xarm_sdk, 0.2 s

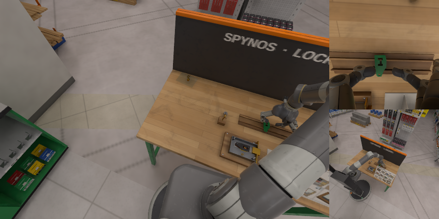R 607 -311 901, 0 -3 -100, -11 -99 3, 39, tips 0 -33 158, 30 124 157, 0 30 160, -30 125 157. Base. Head 17 58. Camera 7 177 1735, 51 16 -84, 29 -96 0
arm.set_servo_cartesian([606.5, -311.2, 901.3, 178.1, 0.0, -6.4])
arm.set_gripper_position(218)
arm.move_thumb(0.0, -32.5, 158.2)
arm.move_index(30.3, 124.3, 157.1)
arm.move_middle(0.0, 29.9, 160.4)
arm.move_ring(-30.3, 124.5, 156.8)
base.move(0.0, 0.0, 0.0)
head.move(17.0, 57.5)

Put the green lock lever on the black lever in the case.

arm.set_servo_cartesian([606.7, -308.1, 895.1, 178.1, 0.0, -5.9])
arm.set_gripper_position(220)
arm.move_thumb(0.0, -32.4, 158.3)
arm.move_index(30.3, 124.1, 156.8)
arm.move_middle(0.0, 29.9, 160.3)
arm.move_ring(-30.3, 124.6, 157.3)
